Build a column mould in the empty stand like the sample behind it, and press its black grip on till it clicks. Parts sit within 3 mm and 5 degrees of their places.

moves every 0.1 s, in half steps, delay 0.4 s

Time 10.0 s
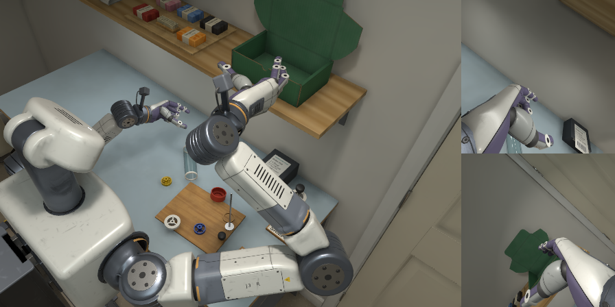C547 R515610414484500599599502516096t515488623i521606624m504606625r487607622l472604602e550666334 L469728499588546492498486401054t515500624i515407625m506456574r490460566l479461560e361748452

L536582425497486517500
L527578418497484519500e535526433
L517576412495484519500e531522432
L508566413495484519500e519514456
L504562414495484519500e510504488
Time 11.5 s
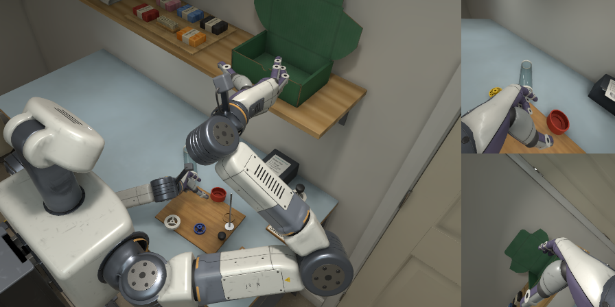C547 R515610414484500599599502516096t515488623i521606624m504606625r487607622l472604602e550666334 L484771457568573511532483407054t515500624i515407625m506456574r490460566l479461560e382763425

L523518502
L539528505502500500500e526494524
L548534508e532490533
L546532508e534492523
L539528505
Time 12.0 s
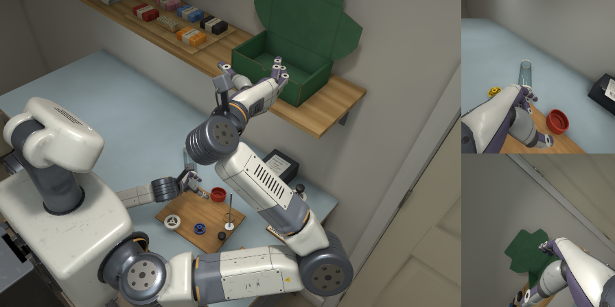C547 R515610414484500599599502516096t515488623i521606624m504606625r487607622l472604602e550666334 L485772457568573510532483407054t515500624i515407625m506456574r490460566l479461560e382763425

L531518505
L525512502
L514506502
hold
hold
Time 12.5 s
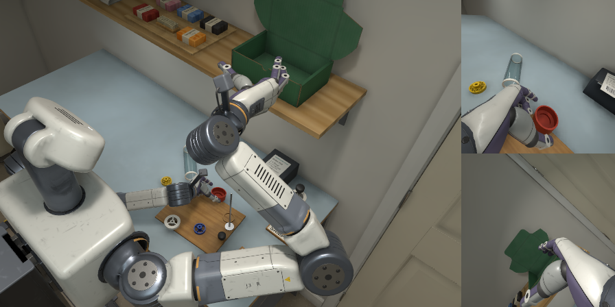C547 R515610414484500599599502516096t515488623i521606624m504606625r487607622l472604602e550666334 L495780459568573511532484407054t515500624i515407625m506456574r490460566l479461560e390762429

hold
hold
L500500500t500488500i500512500
L502502502
Lt500489500i500511500
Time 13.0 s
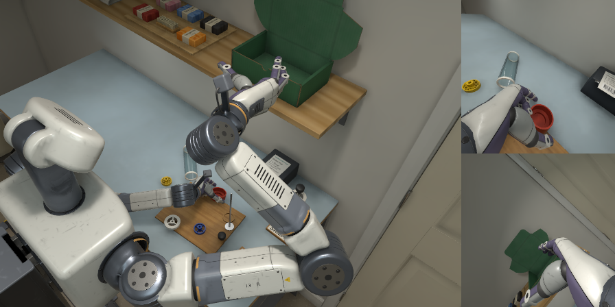C547 R515610414484500599599502516096t515488623i521606624m504606625r487607622l472604602e550666334 L498781459568572511532484407054t515500624i515407625m506456574r490460566l479461560e393762429

Lt500501500i500501500
Lt500496500i500505500m500500499r500500499l500500499
Lt500490499i501511499m500500497r500500497l501500497
Lt500485498i501515498
L500496500m500500497r500500497l501499497
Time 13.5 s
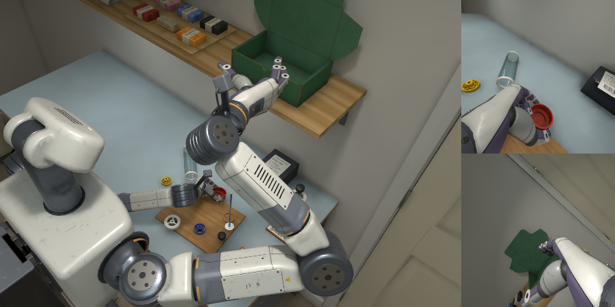C547 R515610414484500599599502516096t515488623i521606624m504606625r487607622l472604602e550666334 L498781459568572511532484407037t515489625i515418626m506456574r490460566l479461560e393762429

L500480498t501484498i501515498m500500497r500500497l501500497
L499462494502502500500m500500497
L494454475502510498500m500500497r500500497l500500498
L485458450503520495500m500500497l500500498e473500507
L479464424503530493500m500500497r500499497l500500498e454502506
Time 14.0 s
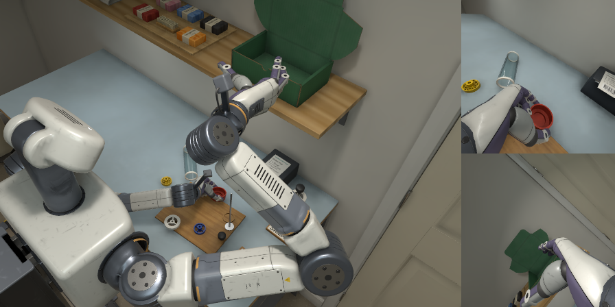C547 R515610414484500599599502516096t515488623i521606624m504606625r487607622l472604602e550666334 L498781459568573511532484407035t515488624i515421625m506456571r490460562l479461556e393762429

L478470408505536491500e448502503
L477474402503540491500m501500497l500499498e447502499
L479478400505540491500e449500501
L490480404504540489500m500499498r499499499e462498502
L502486406504540489500e474498504
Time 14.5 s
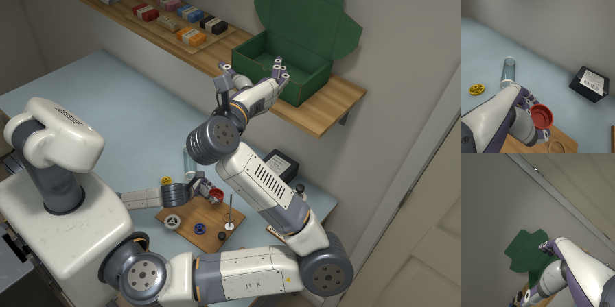C547 R515610414484500599599502516096t515488623i521606624m504606625r487607622l472604602e550666334 L495770448571570502518485403034t515488624i515421625m506456566r491460558l479461553e389762430

L518492414502540489500l500499499e493498507
L531500418503540491500r500499499e508498511
L548506423505540491500e526498512
L561512427505538491500e539496514
L571516429502540489500e551494514
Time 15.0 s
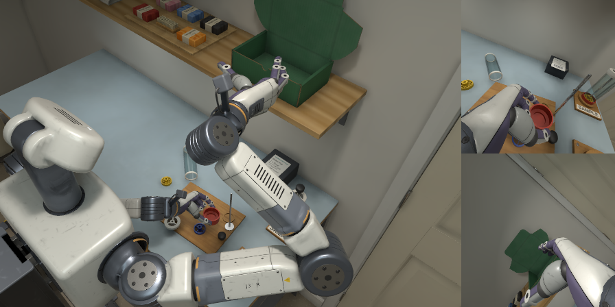C547 R515610414484500599599502516096t515488623i521606624m504606625r487607622l472604602e550666334 L493765423574564480483489402035t515488624i515421625m506455563r490459557l479460551e379762430

L576518432502540489500e560492516
L574520435505538491500e564490516
L569520440505534493500e567486515
L555520454508524501500
L537522469510514509500
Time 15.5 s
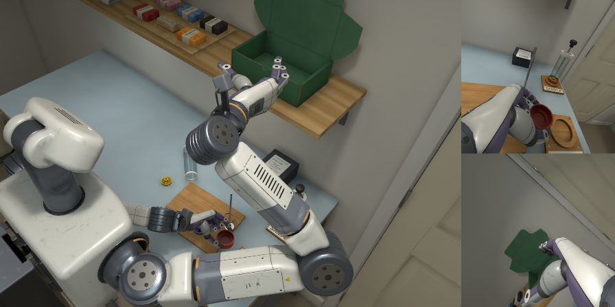C547 R515610414484500599599502516096t515488623i521606624m504606625r487607622l472604602e550666334 L507768403568560457450495413035t515488624i515421625m506455563r490458556l478459551e386761432

L521520482512506512500
L510516490510500510500
L505508495
L502504500503500504500
hold
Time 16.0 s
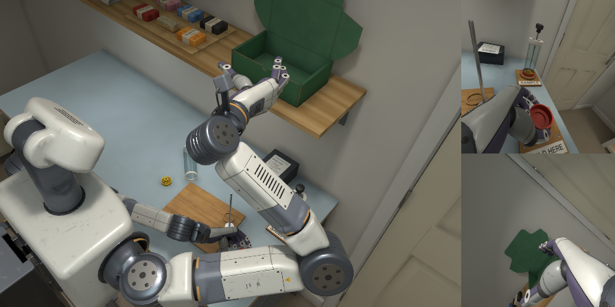C547 R515610414484500599599502516096t515488623i521606624m504606625r487607622l472604602e550666334 L520773391557563447433500426035t515488624i515421625m506455563r490458556l478459551e401758434

hold
hold
L500500498
L502500498
L504504497500498502500
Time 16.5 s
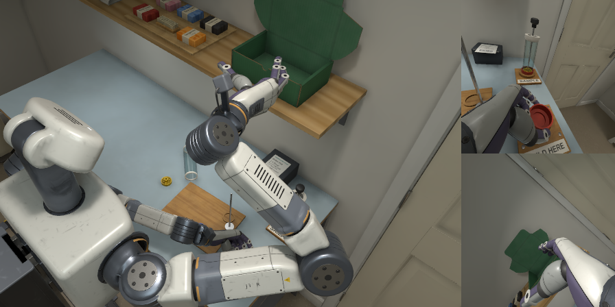C547 R515610414484500599599502516096t515488623i521606624m504606625r487607622l472604602e550666334 L521775390555567450433500426035t515488624i515421625m506455563r490458556l478459551e404758433

L504508499
L502512500
L502510498
L503506495
L505504495497500496500
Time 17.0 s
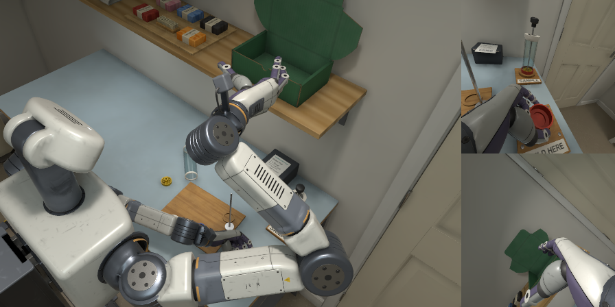C547 R515610414484500599599502516096t515488623i521606624m504606625r487607622l472604602e550666334 L521775390555568450433499426035t515488624i515421625m506455563r490458556l478459551e405758433

L502506500493500493500
L499508504488500488500
L495508505488500488500e474504504
L495508505490500490500
L496510503
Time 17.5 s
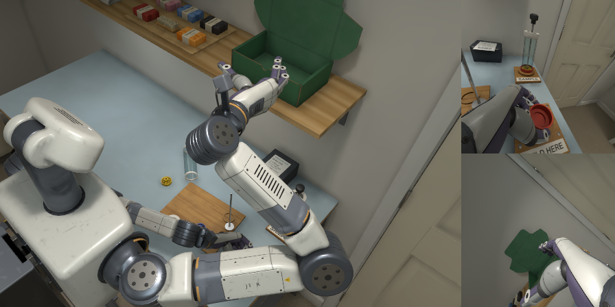C547 R515610414484500599599502516096t515488623i521606624m504606625r487607622l472604602e550666334 L522777389555566450433499426035t515488624i515421625m506455563r490458556l478459551e405758431

L498512502
L500510500
hold
hold
hold
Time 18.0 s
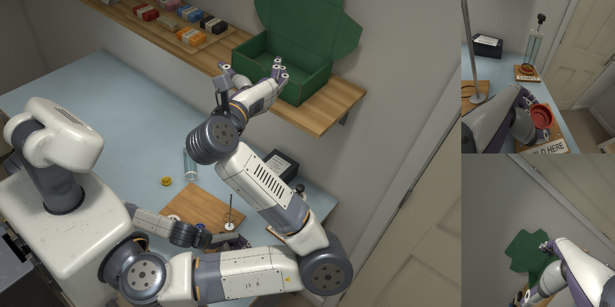C547 R515610414484500599599502516096t515488623i521606624m504606625r487607622l472604602e550666334 L521779390560558445433499426035t515488624i515421625m506455563r490458556l478459551e400760431

hold
L498502500t500492499i501508499
Lt499500500i500500501
L498502502t500502500i500498500
L497500505t500504500i500496500
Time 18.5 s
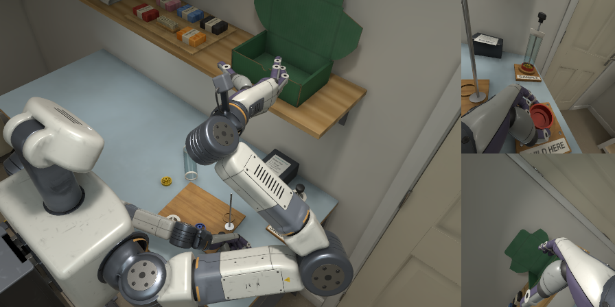C547 R515610414484500599599502516096t515488623i521606624m504606625r487607622l472604602e550666334 L521780390560558445433499426035t515488624i515421625m506455563r490458556l478459551e400760431

L488492512t500510500i499489499m500501503r500501502l500501501
L477478522t500510500i499486499m500501507r500503503l500502505
L463462535t500507500i500491500m500502507r500501506
L455456544t500502500i500498500m500500506r500501504e462484553
L456460540m500500505r500500503l501500502
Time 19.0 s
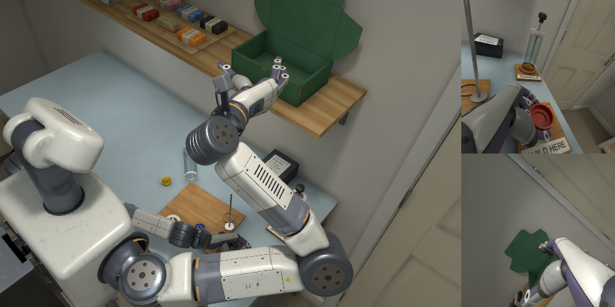C547 R515610414484500599599502516096t515488623i521606624m504606625r487607622l472604602e550666334 L520780390560558445433499426040t515491624i515417626m506455563r490458556l478459551e399760431

L468472528r500500502l501500502
L486486513r500500502
Lr500500502l500500502
L500500500r500500502
L500500500r500500502l500500502
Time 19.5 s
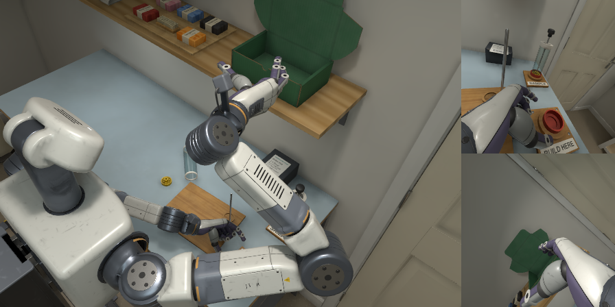C547 R515610414484500599599502516096t515488623i521606624m504606625r487607622l472604602e550666334 L511771399560558445433499426052t515499624i515407625m506457573r490460562l478461556e392757440

Lr500500502
Li501499500m500500501
Lt500503500i502496500m499499512
Lt500508500i505492500m499487534
Lt500511499i506489499m499456547
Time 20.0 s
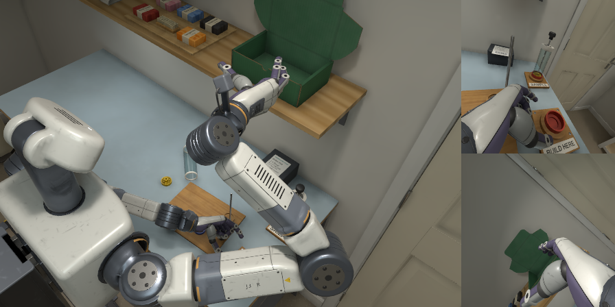C547 R515610414484500599599502516096t515488623i521606624m504606625r487607622l472604602e550666334 L510770400560558445433499426052t515499624i515407625m506457574r490460565l478461559e390757442

Lt500510499i506494500m501442537
Li504495499m501452516
Lm501475502
hold
Lm500497500
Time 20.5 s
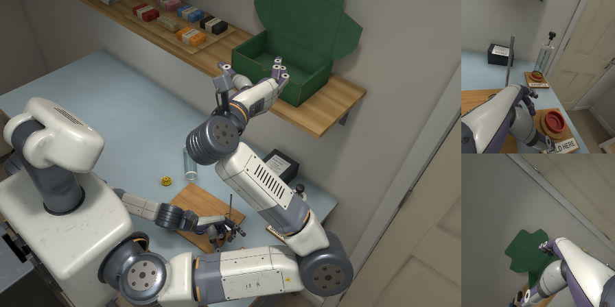C547 R515610414484500599599502516096t515488623i521606624m504606625r487607622l472604602e550666334 L510770400560558445433499426079t515508624i520397625m505431618r490460566l478461560e390757442

L493494505500502500500t500487501i500516501m500512500
L478484514500504498500t500483501m500512500
L458470529497506496500t500485501i500513501m500511500
L440454543495508497500t500487500i500512500m500512500e444464562
L428442555495510495500t500485500i500512500m500512500e430446579
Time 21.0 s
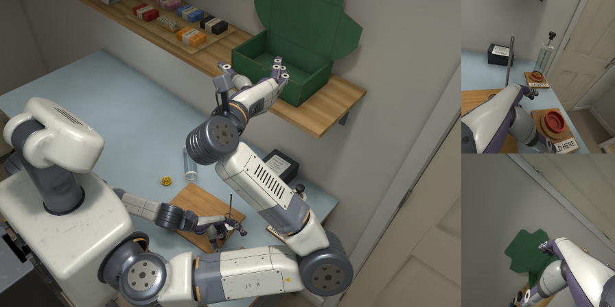C547 R515610414484500599599502516096t515488623i521606624m504606625r487607622l472604602e550666334 L510770400560558445433499426096t515512623i523395624m506395625r490460566l478461560e390757442

L423438560495512495500t500486500i500510500m500512500e421432585
L429448571493514495500t500489500i500512500m500512500e419418585
L444458587493516493500t500491500i500512500m500512500e425400586
L471476600493516493500t500491500i500512500m500512500
L499496612493516493500t500492500i500506500
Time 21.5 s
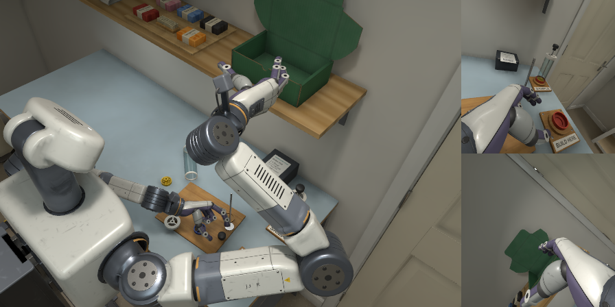C547 R515610414484500599599502516096t515488623i521606624m504606625r487607622l472604602e550666334 L497760409558555440429499430054t515486624i523420625m506416626r490460566l478461560e379750454

L520512606493514495500t500497500i500504500m500506500
L528516595493512495500m500501500
L530516578495510495500t500497499i500503499m500503499r500500499
L523514563497506496500t500498499i500501499r500499500
L519512550498504498500t501494499i500503499m500504499r500500499l501500499
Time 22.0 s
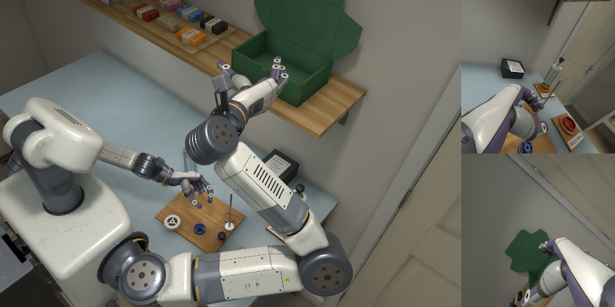C547 R515610414484500599599502516096t515488623i521606624m504606625r487607622l472604602e550666334 L488753431552548430420499440024t515473624i523435626m506432626r490460566l478461560e365727473

L509508531t501490498i500504499m500505499r500500497l501500497
L504502511500502500500t501489497i499505499m500505498r500500497
Lt499504501i500497501m500498501r500500501l500500501
L500500498l500500502
Li501495501
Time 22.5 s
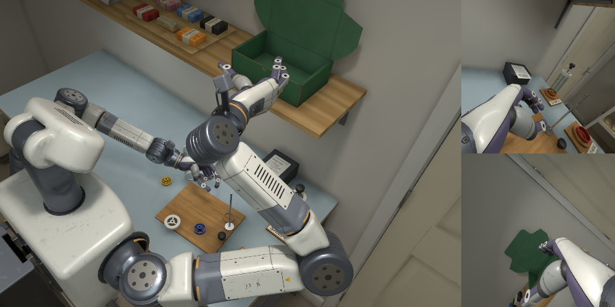C547 R515610414484500599599502516096t515488623i521606624m504606625r487607622l472604602e550666334 L494757448549544425416500445016t515468623i523438625m506437625r490460565l479461559e376704486

Ll500500501
hold
hold
hold
L503504493493500497500
